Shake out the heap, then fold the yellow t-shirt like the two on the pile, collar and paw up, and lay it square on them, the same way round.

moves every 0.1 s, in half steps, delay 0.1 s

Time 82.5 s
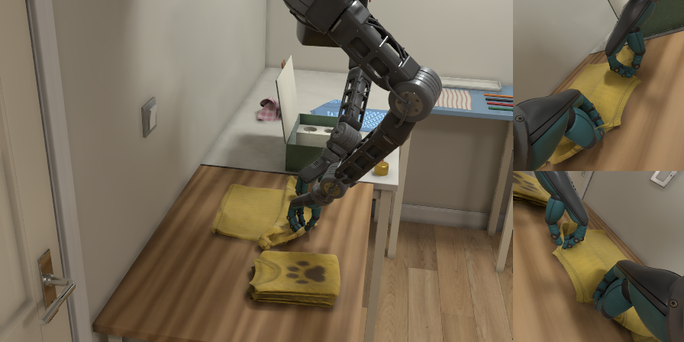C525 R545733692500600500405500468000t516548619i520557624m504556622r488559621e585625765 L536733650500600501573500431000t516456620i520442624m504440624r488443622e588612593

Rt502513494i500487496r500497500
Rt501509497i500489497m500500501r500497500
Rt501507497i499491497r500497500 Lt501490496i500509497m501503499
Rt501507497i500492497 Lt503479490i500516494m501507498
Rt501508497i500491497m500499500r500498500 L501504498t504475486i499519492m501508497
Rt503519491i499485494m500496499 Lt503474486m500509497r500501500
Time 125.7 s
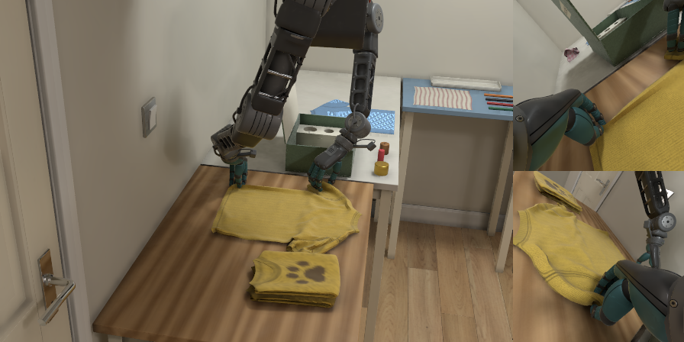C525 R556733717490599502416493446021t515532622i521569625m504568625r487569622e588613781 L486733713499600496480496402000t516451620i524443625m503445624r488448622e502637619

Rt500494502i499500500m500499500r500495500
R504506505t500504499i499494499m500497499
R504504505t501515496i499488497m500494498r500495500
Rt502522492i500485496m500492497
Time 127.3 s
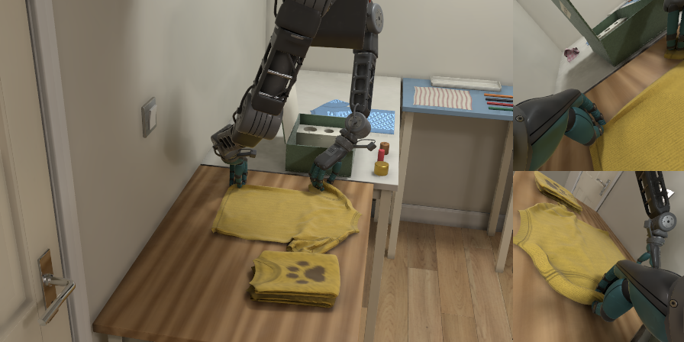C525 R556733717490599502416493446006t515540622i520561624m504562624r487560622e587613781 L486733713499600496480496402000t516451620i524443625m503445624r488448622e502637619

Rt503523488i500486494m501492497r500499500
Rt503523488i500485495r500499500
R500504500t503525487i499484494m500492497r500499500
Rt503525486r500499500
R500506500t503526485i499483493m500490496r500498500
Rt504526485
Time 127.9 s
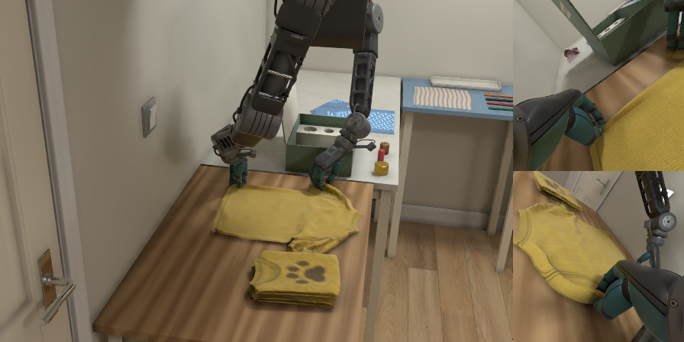C525 R556733717490599502416493446000t516545621i520559624m504560624r487558622e587614780 L486733713499600496480496402000t516451620i524443625m503445624r488448622e502637619

hold
R500504500i499482493r500499500
hold
Rt504527485
Rm501490496
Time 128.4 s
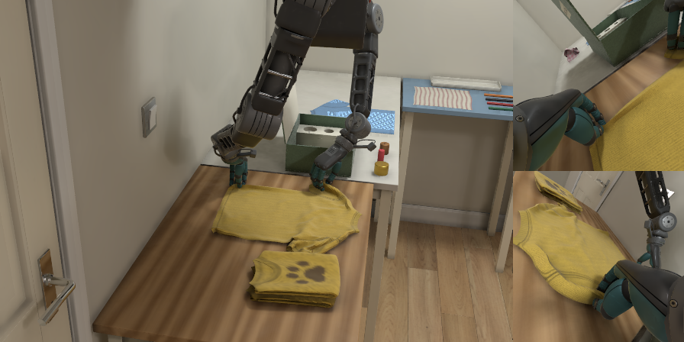C525 R556733717490600502416493446000t515544621i519559624m504559624r487556622e587614780 L486733713499600496480496402000t516451620i524443625m503445624r488448622e502637619

hold
Rr500499500
Ri501481493
hold
Ri501481492
R498490499505500498500t504528484m500489496 L499494497505500498500
R498472495511500497500 L500486496510500499500
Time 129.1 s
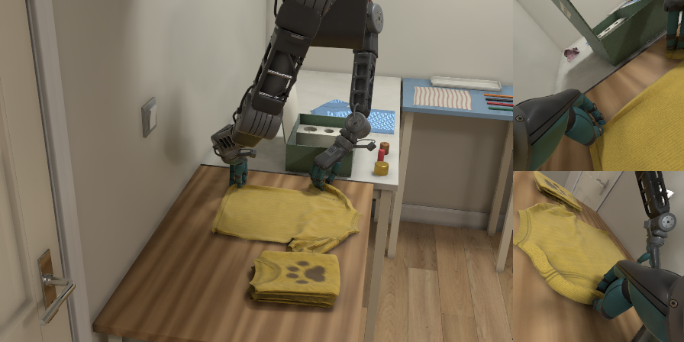C525 R556733717490599502416493446000t517544621i522558624m504559624r487555622e588613781 L486733713499600496480496402000t516451620i524443625m503445624r488448622e502637619

R501458487515500494500t503529484r500499500 L500482491513500498500
R497454485516500495500i496481492 L499482493513500498500
R494454478517500498500m501491496 L497484489513500498500
R491458470514500499500r500499500 L497484489514500496500
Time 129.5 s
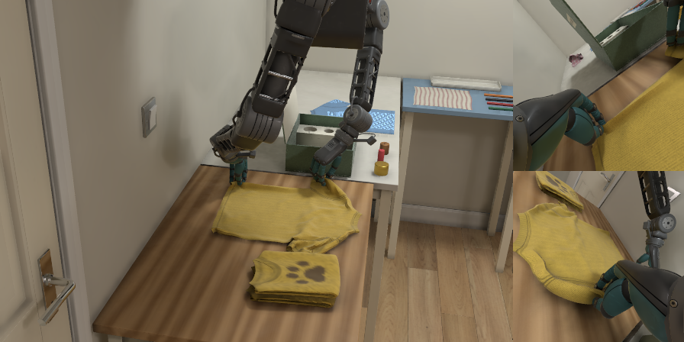C525 R556725715493599512416501446000t516546621i522559625m503556624r487555622e593609780 L486729712500600505479505402000t516451620i524443625m503445624r488448622e502637613

R493462464515500497500i499479491 L497486485514500496500
R492464461515500497500 L497486485513500498500
R492468457515500497500 L498486483513500498500
R492472452515500497500t503528484 L497488480514500496500
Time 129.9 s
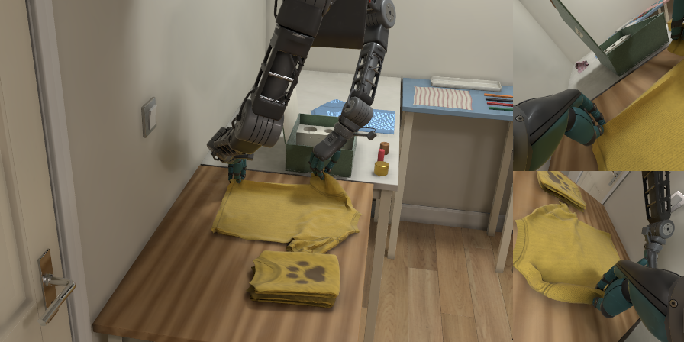C525 R554718709494598521416507446000t517546621i523559625m503556624r487554622e596609777 L485727710502599513480513403000t516451620i524443625m503445624r488448622e502637608

R490476449515500497500 L496490479514500496500
R487480445515500497500r500499500 L494494478513500498500
R488484443514500496500i496478491 L496496479513500498500
R488490443514500496500 L496496479513500498500
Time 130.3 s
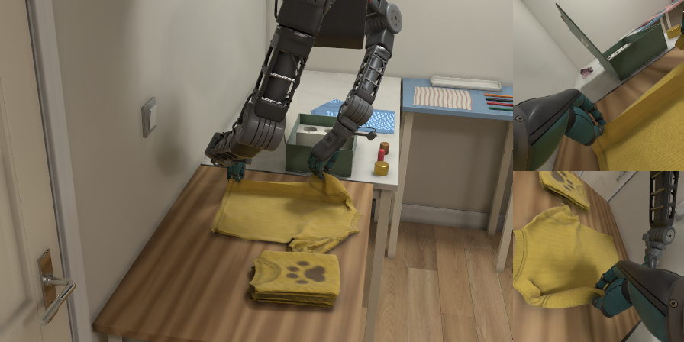C525 R552713698497594533416515448000t517547621i524560625m504556624r487553622e600613765 L484724706504597523480523405000t516451620i524443625m503445624r488448622e503637601

R486494442514500499500 L496498477514500496500
R486500442514500499500m501490495e498530430 L496500477514500496500
R489506441514500496500e493530430 L496502477513500498500
R490510444514500496500 L495502481513500498500
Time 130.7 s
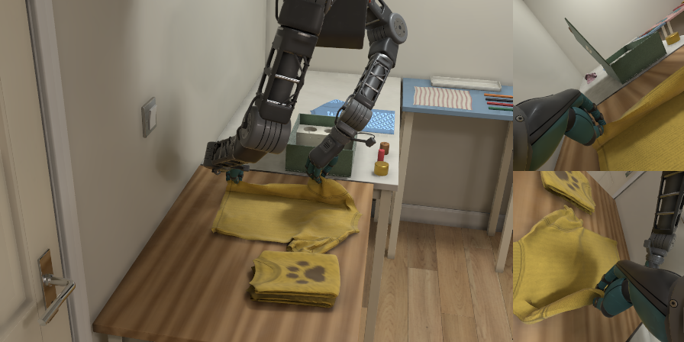C525 R550712687498591542416521449000t516547621i521559625m503556624r487553622e600619751 L484724702506595532481532407000t516451620i524443625m503445624r488448622e507638598

R489514446515500497500 L495506481513500498500
R490518449515500497500 L495508481513500498500
R489522453514500496500 L496508482513498498500
R492526457514500496500 L496510482513498498500
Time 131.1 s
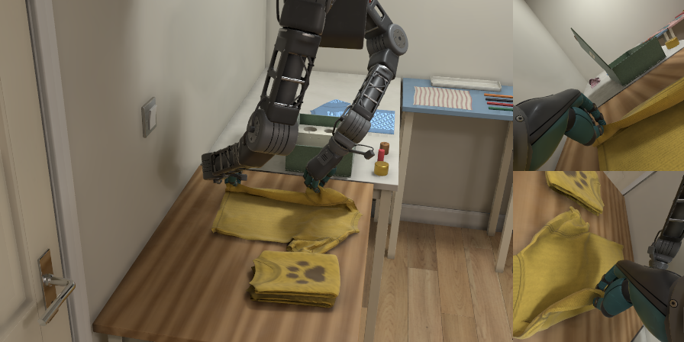C525 R548715676500586551417528452000t516547621i521560625m503556624r487553622e598624736 L483725698508591540481541411000t516451620i524443625m503445624r488448622e510639597

R494530462514500496500 L499512486513500498500
R493532464514500496500 L498512487514500496500
R493536471514500496500 L496514491514500496500
R496538475514500496500 L498514492511500497500
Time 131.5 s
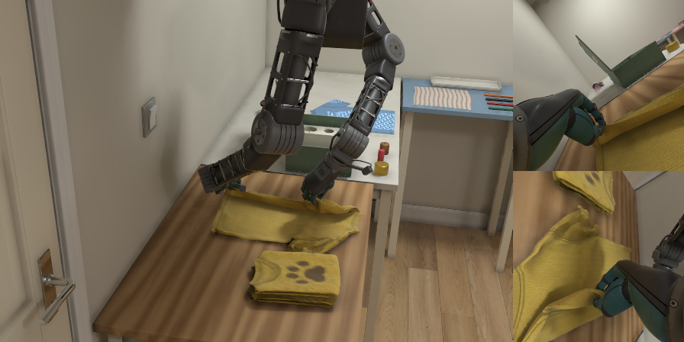C525 R547720670502581559418534455000t516547621i521559625m503556624r487553622e593626726 L482726696509588547482548414000t516451620i524443625m503445624r488448622e512639599

R498540483514500496500e455518457 L498516495511500497500
R498538487513500498500e449522467 L498514495513500498500
R498526495510500499500e462516481
R501510498 L500504500
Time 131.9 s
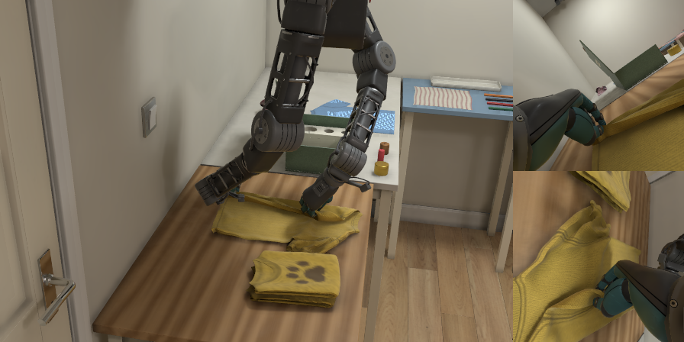C525 R546728666503575566418540459000t516547621i521560625m503556624r487553622e585630716 L482729695511583555483556419000t516451620i524443625m503445624r488448622e512640605

hold
hold
hold
hold
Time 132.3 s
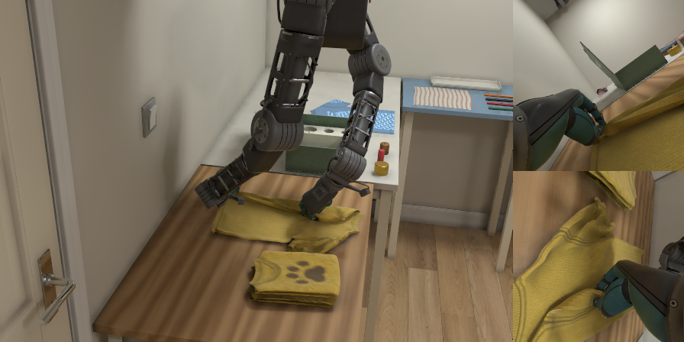C525 R546729666504573568418541460000t516547621i521560625m503556624r487553622e583631715 L482730695511582556483557419000t516451620i524443625m503445624r488448622e512640605

hold
R500502500
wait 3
R503494504
R502488508e503502520 L500498500
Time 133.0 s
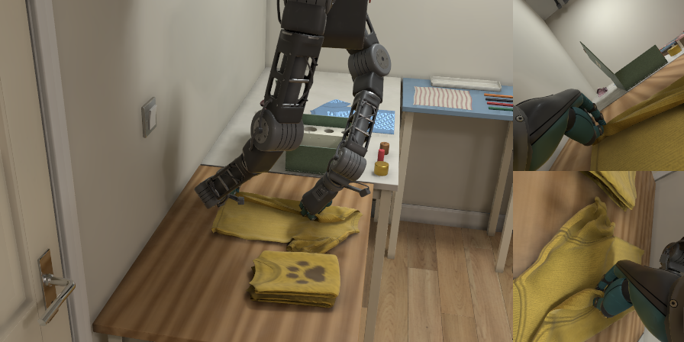C525 R546729666504573568418541460000t516547621i521560625m503556624r487553622e583631716 L482730695511582556483557419000t516451620i524443625m503445624r488448622e512640605

R505482516e502506533 L500498500
R503480520e505504537
R507484524 L498500499
R508492527
